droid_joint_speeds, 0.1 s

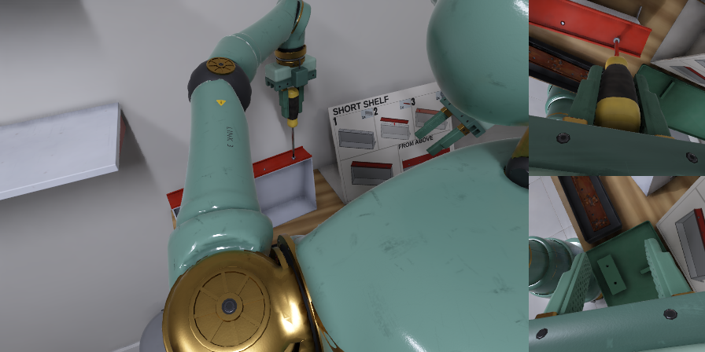R joints 83 80 -80 120 -82 70 -66, 394 -248 1140, 14 65 -75, 98 -20 1, 54. L joints 107 -2 -99 42 -111 115 22, 569 17 1185, -1 -1 -100, 28 -96 1, 29. Torso joints 421. Base. Camera -80 229 1568, 74 -15 -66, -25 -97 -7

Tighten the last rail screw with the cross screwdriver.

[0.00, 0.00, 0.00, -0.01, 0.00, 0.00, -0.01, 0.51, 0.05, -0.04, -0.15, -0.06, 0.20, -0.08, -2.22, 1.00, 0.000, 0.000, 0.000, 0.00]
